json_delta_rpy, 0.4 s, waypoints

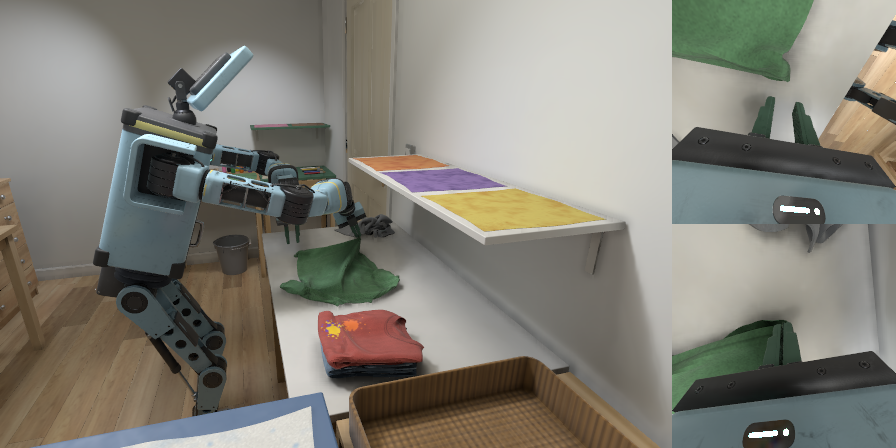R 653 -15 79, 41 24 -88, 91 -14 38, 2. L 407 30 67, 3 4 -100, -100 4 -3, 26. Base. Camera 182 -1325 598, 27 91 -33, 96 -29 -1

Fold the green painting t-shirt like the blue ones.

{"right": {"position": {"x": 0.1, "y": 0.0, "z": -0.5}, "rotation": {"roll": 0.0, "pitch": -0.1, "yaw": 0.0}, "grip": 0.00}, "left": {"position": {"x": -0.4, "y": -25.9, "z": -22.1}, "rotation": {"roll": -0.6, "pitch": -0.1, "yaw": 5.5}, "grip": 0.26}}
